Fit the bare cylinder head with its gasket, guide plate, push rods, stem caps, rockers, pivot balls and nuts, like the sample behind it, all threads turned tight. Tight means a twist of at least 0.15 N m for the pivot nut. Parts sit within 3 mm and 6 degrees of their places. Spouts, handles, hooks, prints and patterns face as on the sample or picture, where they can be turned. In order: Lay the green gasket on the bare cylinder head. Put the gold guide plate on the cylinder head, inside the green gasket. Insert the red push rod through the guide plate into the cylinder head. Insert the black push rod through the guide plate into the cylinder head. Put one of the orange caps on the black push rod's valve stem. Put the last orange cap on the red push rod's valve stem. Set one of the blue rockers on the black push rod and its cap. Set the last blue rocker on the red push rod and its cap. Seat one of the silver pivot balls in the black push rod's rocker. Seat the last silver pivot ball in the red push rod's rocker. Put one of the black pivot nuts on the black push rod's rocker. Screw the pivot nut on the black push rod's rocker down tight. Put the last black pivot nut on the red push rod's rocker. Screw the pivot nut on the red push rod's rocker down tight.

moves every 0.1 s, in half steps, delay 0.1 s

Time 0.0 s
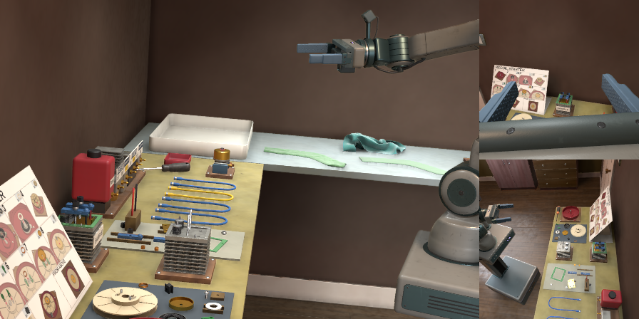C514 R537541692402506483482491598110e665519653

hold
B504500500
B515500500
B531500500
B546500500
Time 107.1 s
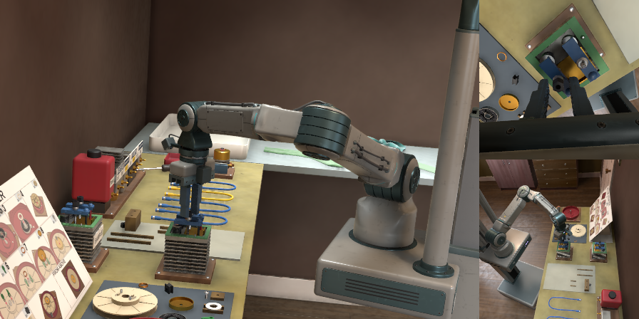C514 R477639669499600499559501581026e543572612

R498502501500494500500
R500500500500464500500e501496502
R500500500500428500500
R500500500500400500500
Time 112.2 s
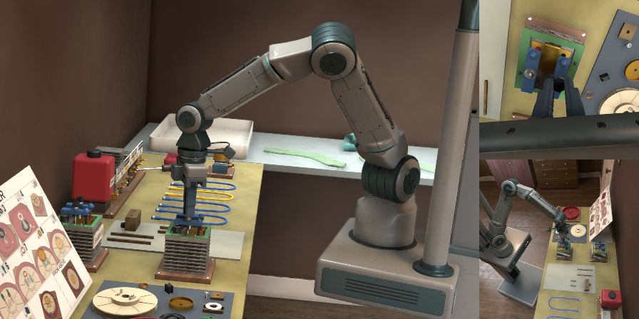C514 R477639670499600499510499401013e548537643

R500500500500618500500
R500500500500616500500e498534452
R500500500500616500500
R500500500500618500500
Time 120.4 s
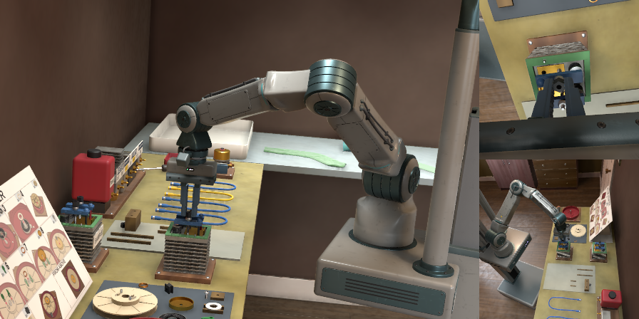C514 R477639670499600500405499530013e546554623

R502498499500618500500
R502498499500618500500
R500498500500618500500e492544472
R500498500500618500500
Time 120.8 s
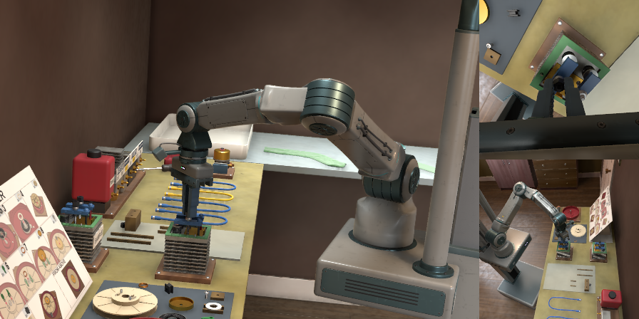C514 R477639670499600500458500591013e545563616

R500498500500618500500
R500498500500616500500e493540481
R500498500500608500500
R500498500500592500500
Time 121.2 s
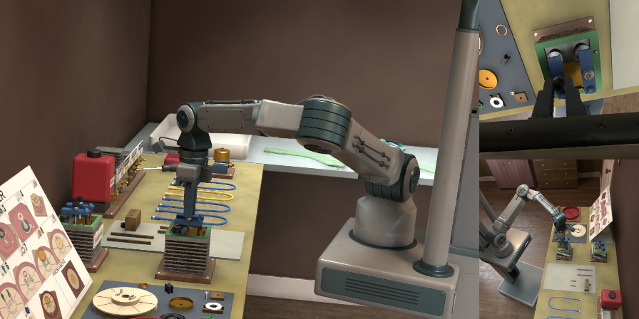C514 R477639669499600499536501593013e544571612

R500498500500558500500
R500498500500524500513
Re499508498
hold
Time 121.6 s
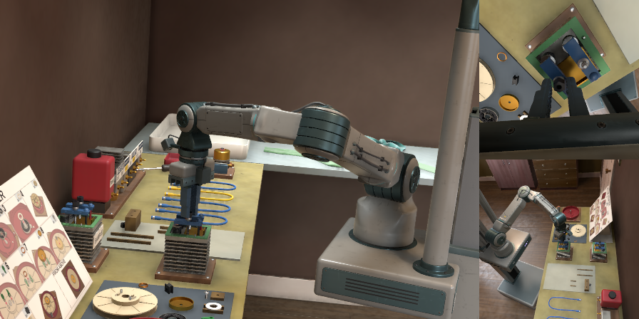C514 R477639669499600499559501581026e543573612

hold
R501500502500492500500
R501500502500464500500
R501500502500430500500
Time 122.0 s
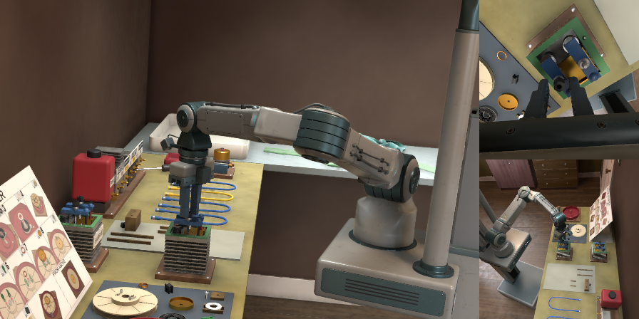C514 R477639669499600500551501586026e543573612

R500500500500402500500e506468513
R501498502500388500500
R500500500500382500500e506462517
R500498500500382500500
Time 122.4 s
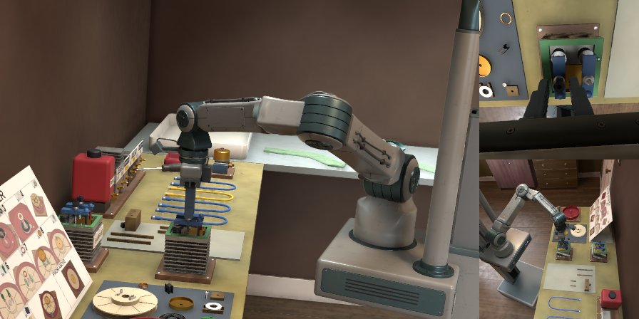C514 R477639669499600499479500598026e545565615

R500500500500382500500e507462522
R500500500500382500500
R499500503500382500500e506458529
R498498501500382500500
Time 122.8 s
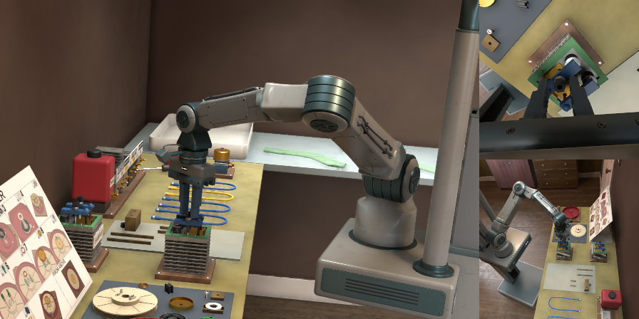C514 R477639669499600500413500550026e546557621

R500498500500382500500e506460532
R500500500500382500500
R500500500500384500500
R500500500498384501500e504460540
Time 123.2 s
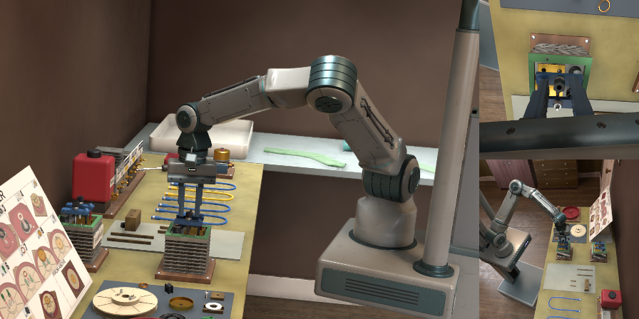C514 R477639669499600500402499479026e547550626

R500498500500382500500
R500500500500382500500
R499498498500382500500e503468546
R500498500500382500500
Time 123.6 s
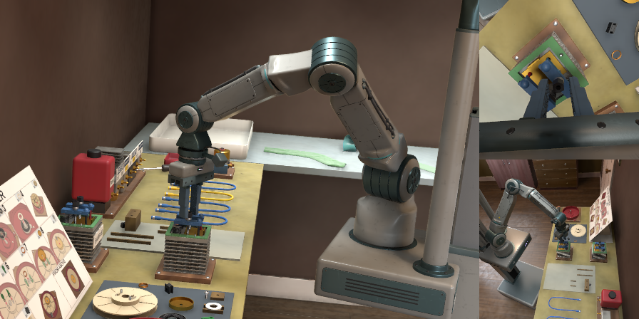C514 R477639670499600499459499409026e548540637

R502500499500382500500e502474541
R500500500500382500500
R501500502500382500500
R500498500500382500500e500478542
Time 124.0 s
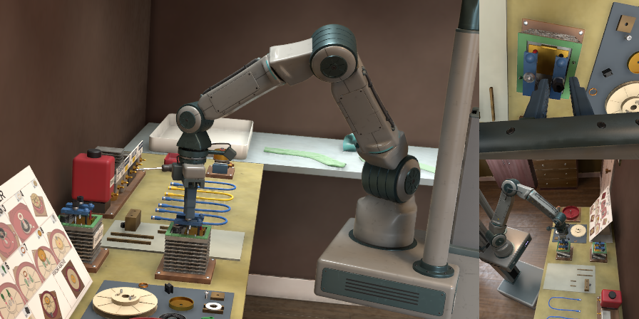C514 R477639669499600500530500405026e548536644

R503500501500384500500
R502500499500386500500
R500500500500394500500e501488535
R500498500500408500500
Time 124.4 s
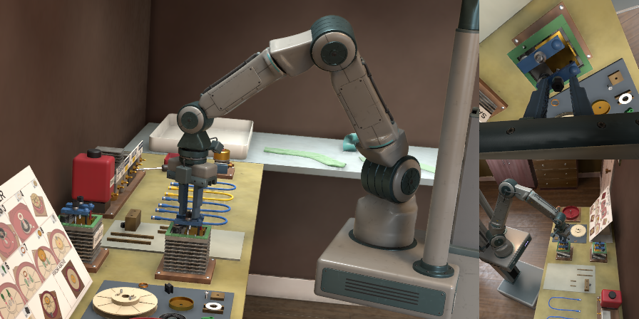C514 R477639669499600499594501465026e549531654

R500500500500442500500
hold
hold
hold
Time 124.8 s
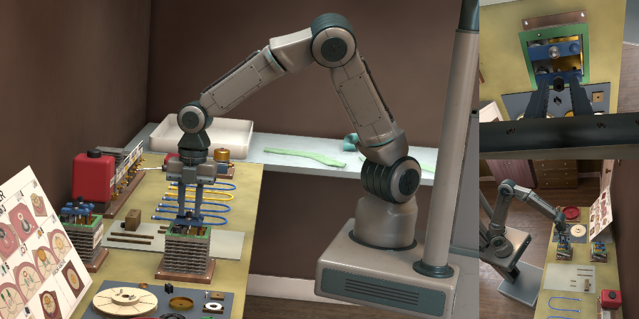C514 R477639669499600499599501490026e549531657

R502500499500500500483
hold
R500500500
hold
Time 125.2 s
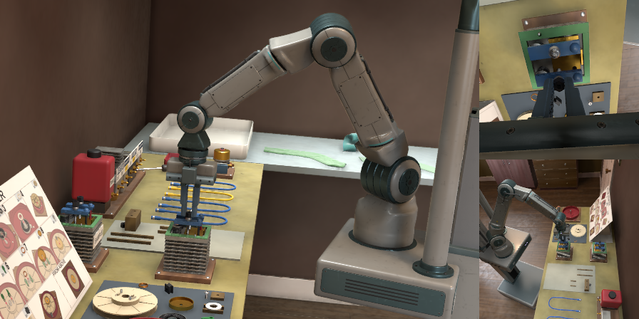C514 R477639669499600499600501490013e549530657

hold
R502500499500500500496
R502500499500500500504
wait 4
R502500499500532500500
R500500500500566500500e498508475
R500500500500594500500
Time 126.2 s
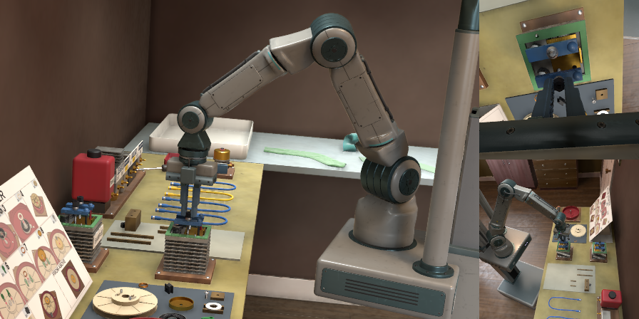C514 R477639669499600500595501469013e549531655

R502500499500608500500
R502500499499616498500e500520458
R502500499499618498500
R502500499500618500500
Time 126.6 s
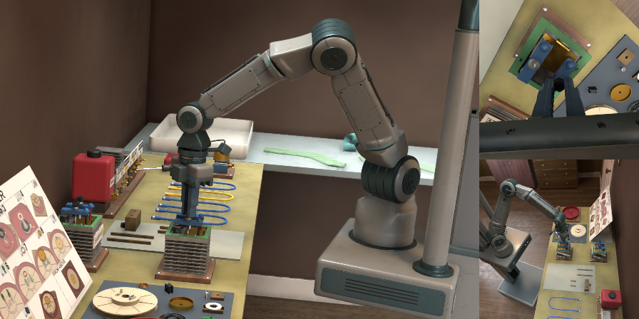C514 R477639669499600499545500411013e549535647

R502500499500618500500e498526452
R502500499499618498500
R502500499499618498500
R502500499500618500500e496534453
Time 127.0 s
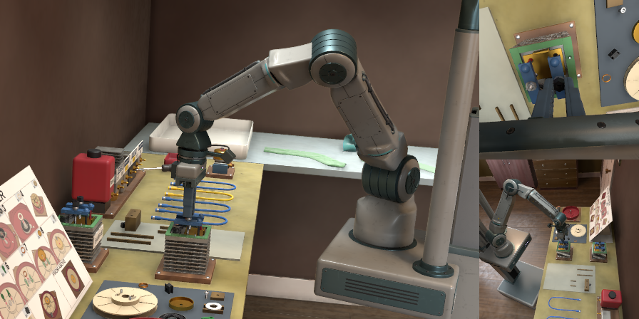C514 R477639670499600499464499407013e548540638

R502500499500618500500
R502498499500618500500e495540454
R502498499500618500500
R502498499500618500500e495544458
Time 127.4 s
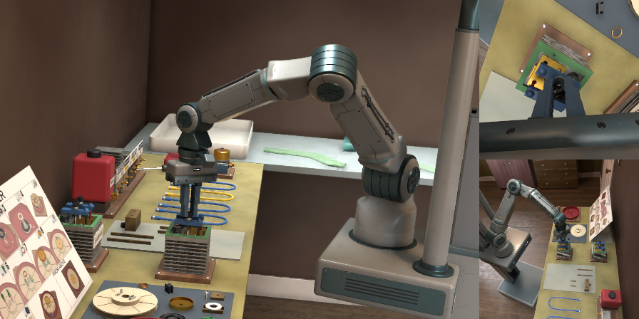C514 R477639670499600500407499464013e547547628

R502498499500618500500
R502498499500618500500e493546462
R502498499500616500500
R502498499500616500500
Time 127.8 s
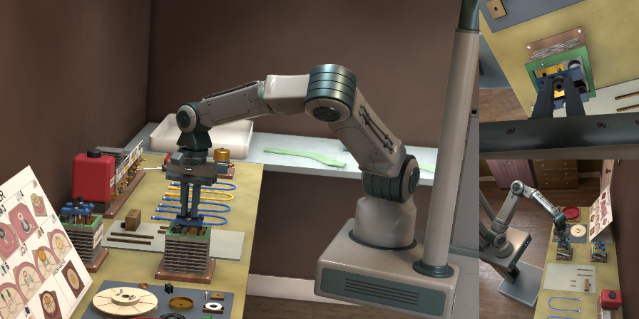C514 R477639670499600500407499536013e547554622

R502498499500618500500e492544472
R502498499500618500500
R502498499500616500500e492544476
R502498499500604500500
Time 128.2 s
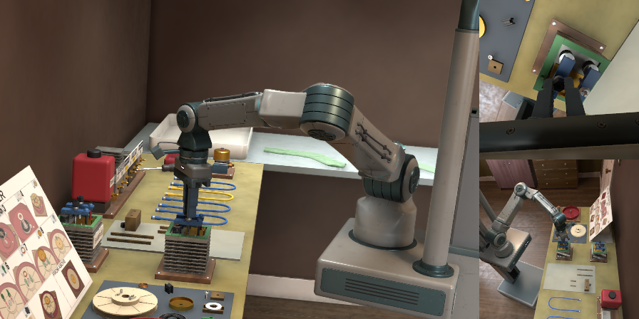C514 R477639670499600500463500593013e545563616

R500498500500584500500
R500498500500550500500
R500498500500522500513
hold
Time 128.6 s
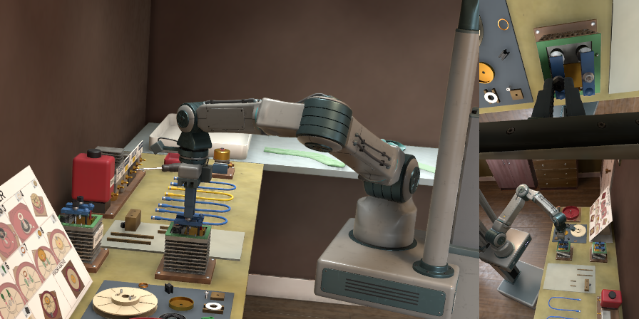C514 R477639669499600500511501599015e544568614

hold
hold
R501500502500494500500e499504498
R501500502500464500500e501494502
R500500500500430500500
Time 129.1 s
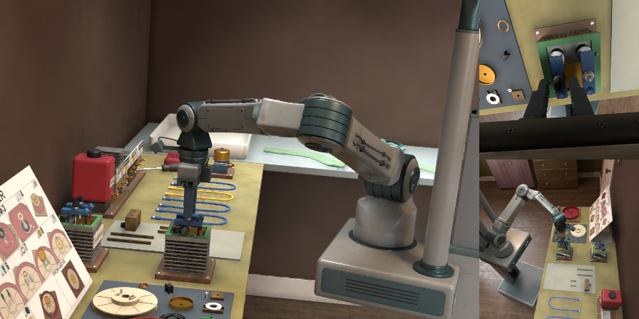C514 R477639669499600500508500600026e544568614

R500500500500404500500
R501500502500392500500e506464520
R500500500500396500500
R500500500500410500500
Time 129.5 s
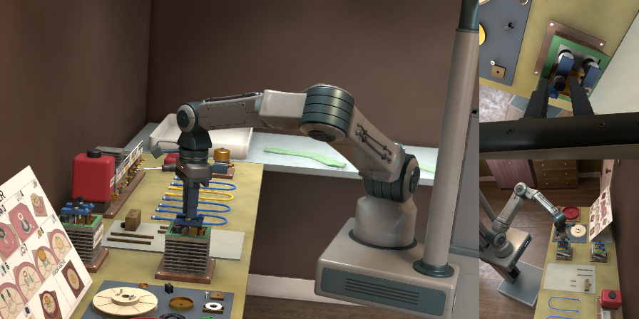C514 R477639669499600500444500583026e545561617

R500500500500444500500
R501500502500478500500
R500500500
hold
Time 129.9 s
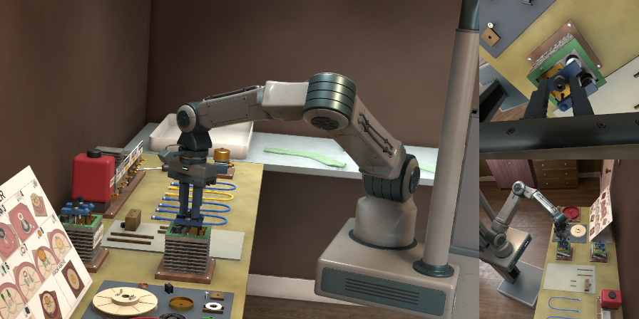C514 R477639669499600500420499560026e546558620

R500498500500500500483
R500500500
hold
hold
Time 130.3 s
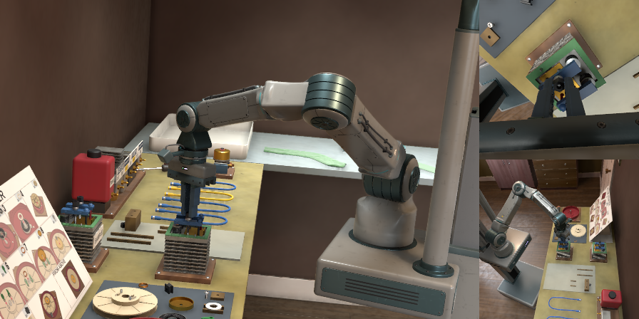C514 R477639670499600500420499560013e546558620

R500500500500500500496
R500500500500500500504
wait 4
R500500500500522500500e497514492
R502500499500546500500
R502500499500558500500
R502500499500560500500
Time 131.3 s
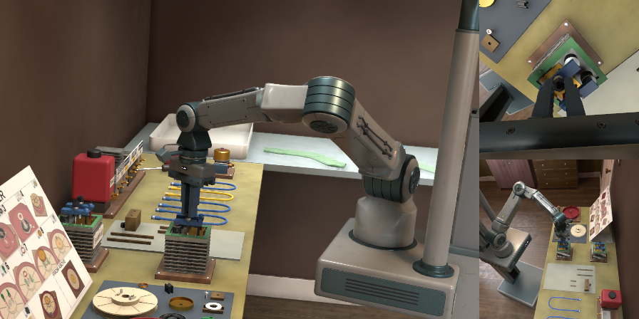C514 R477639669499600500433500574013e546561618

R502500499500562500500e494524487
R502500499500564500500
R502500499500560500500
R502500499500550500500
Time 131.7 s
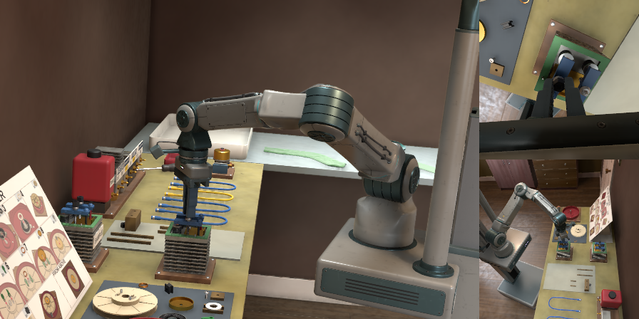C514 R477639669499600500468500595014e545565615

R502500499500532500504e497516492
hold
hold
hold
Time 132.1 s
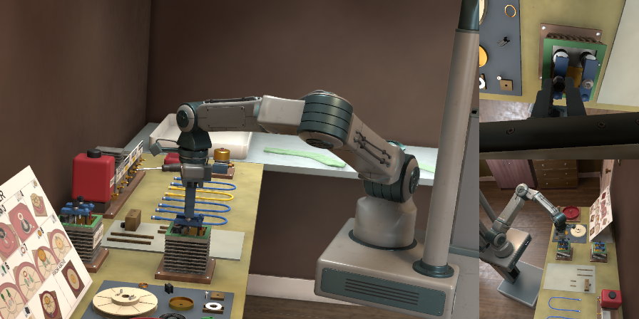C514 R477639669499600500486500599014e545567614

hold
R502500499500500500511
hold
hold
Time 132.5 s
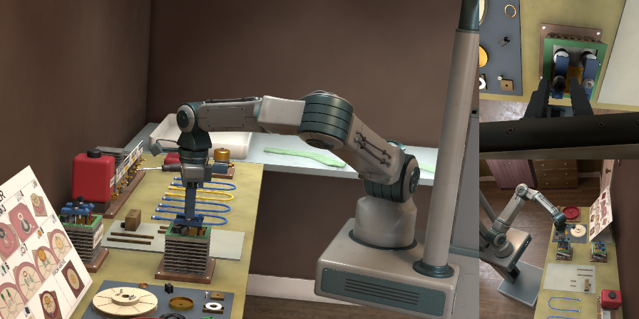C514 R477639669499600500486500599025e545567614

hold
R499494503
R501482502
R495470508
R487458517500502500500
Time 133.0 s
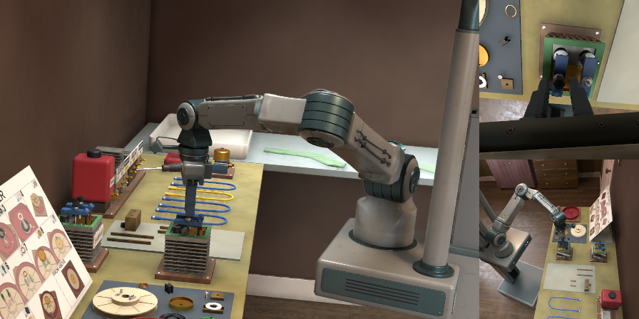C514 R477637669499600500486500599025e545566615

R472468539499506498500
R455496564499506498500e439510545
R443524583500506500503e422524556
R439536588500506500500e419532563
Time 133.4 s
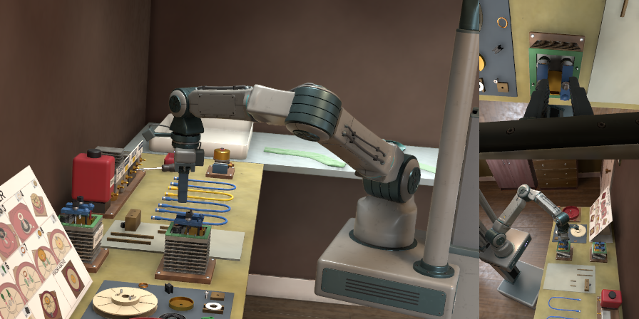C514 R470633679500600500489500599027e539565621

R440536585500506500500e424532567
R443536585500506500500e429536568
R440538585501508502500e432538573
R441538587501508502500e437538580
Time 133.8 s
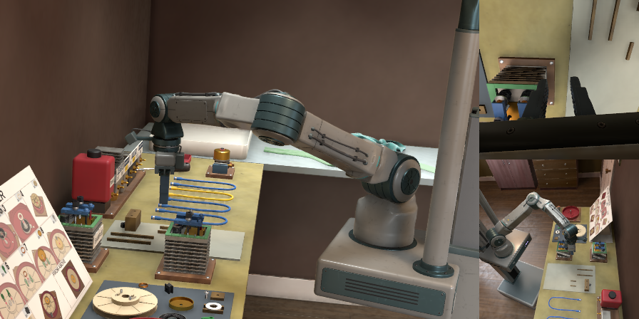C514 R456642699500600500495500600028e519574638

R440536585501506502500e442540584
R440536585498506501500e448544587
R442538584498506501500
R441538587500506500500
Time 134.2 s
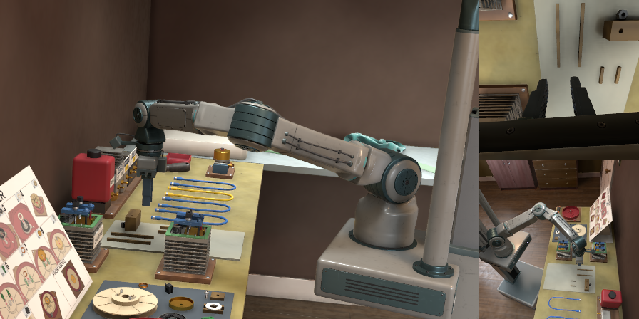C514 R444649716500600500499500600028e508582657

R440538585501506502500
R442538584501506502500
R446540579501506502500
R450540571501506502500
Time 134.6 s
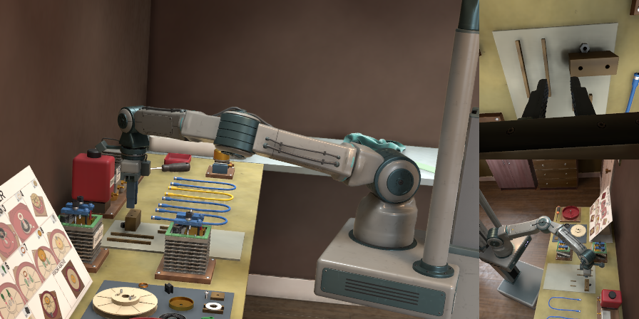C514 R432657733501600500503500600028e501592680

R460536553
R477528531
R489518512498502501500
hold
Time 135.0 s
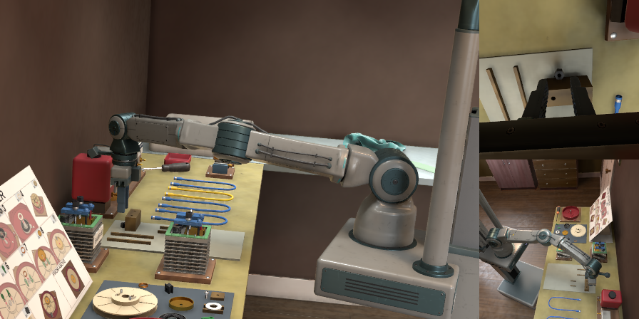C514 R427663741500600500505500600028e501600695

hold
R500498500501500502500
hold
hold
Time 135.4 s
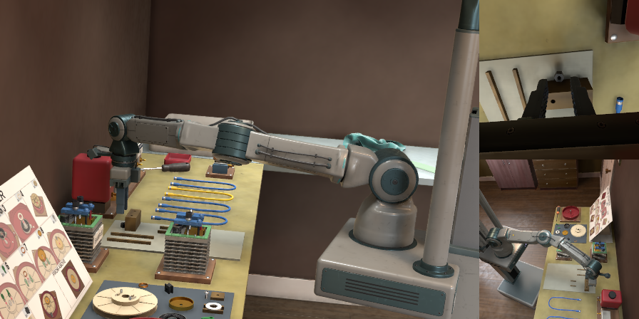C514 R427663741500600500506500600028e501600694

hold
R502506499
R502514499
R503526498
R504534500
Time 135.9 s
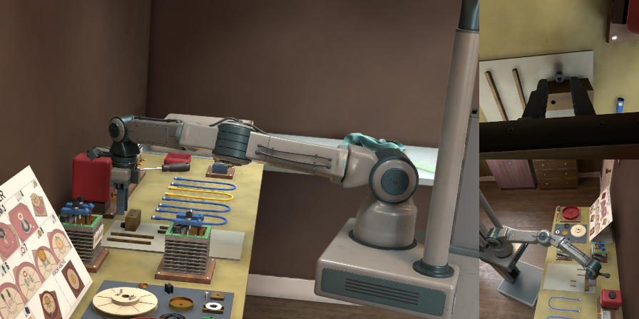C514 R427665741500600500506500600028e501601694

R503538501e499524494
R500534500
R500528500
R500518500
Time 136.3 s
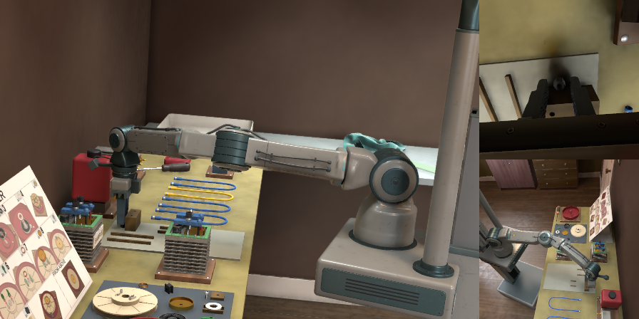C514 R427672741500600500506500600028e501605693

hold
hold
R500500500
R500500500500500500481
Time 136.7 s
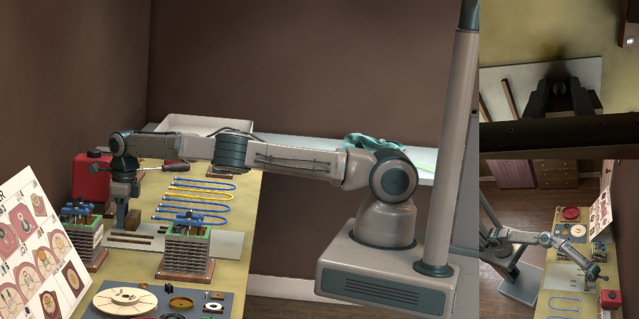C514 R427674741500600500506500600028e501605693

hold
hold
hold
hold
R500500500500500500494
R500500500500500500504
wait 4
R500488500
R500474500
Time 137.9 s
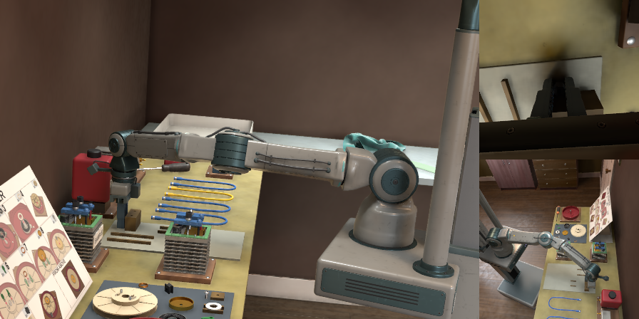C514 R427674741500600500506500600015e501605693

R500454500
R503444498500498500500
R511440488500492500500
R522444472502484499500
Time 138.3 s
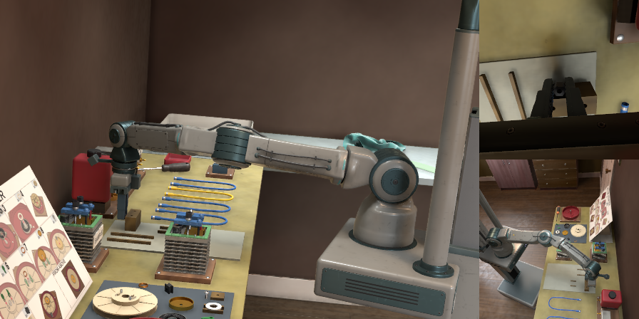C514 R427665740500600500505500600015e501598691

R538450448502474499500e504452405
R554456428500466500500e513448381
R565462419499462498500e526444375
R568462417499462498500e534444384
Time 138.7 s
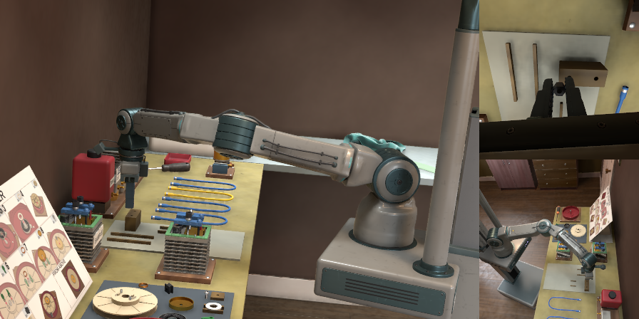C514 R436655729499600500485500599015e504587669

R567462418501462497500
R566462416501462497500
R567462415499460498500
R567462418500460500500e560444415
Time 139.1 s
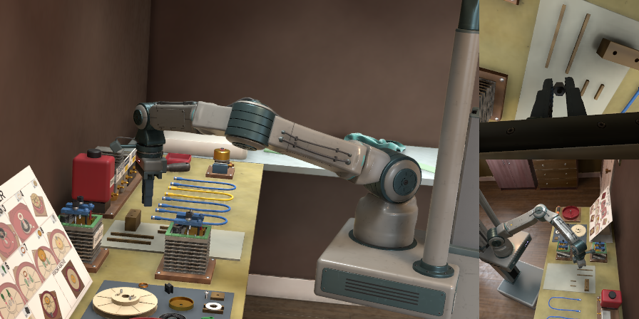C514 R450648712500600500460500591015e513575649

R567462418500460500500e565450419
R566464416499462498500e569452426
R566464416499462498500e573450433
R565466419499462498500e578452440
